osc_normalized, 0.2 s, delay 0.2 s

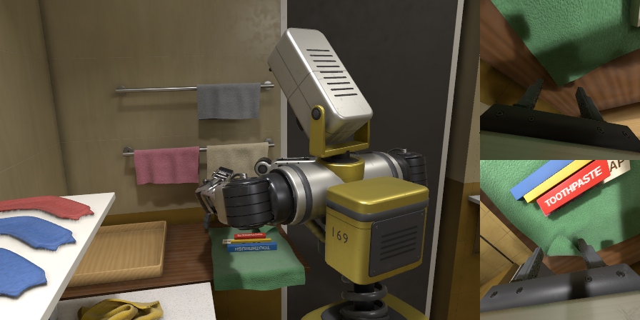R 518 -73 59, 0 0 -100, 62 78 0, 68. L 652 85 37, 30 16 -94, -43 90 1, 64. Base. Camera -528 501 571, 89 -41 -23, -42 -91 -3

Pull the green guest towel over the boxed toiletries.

[-0.001, -0.003, -0.001, 0.000, 0.000, 0.000, -0.23, -0.001, 0.001, -0.004, 0.003, -0.010, 0.008, -0.17, 0.000, 0.000, 0.000]
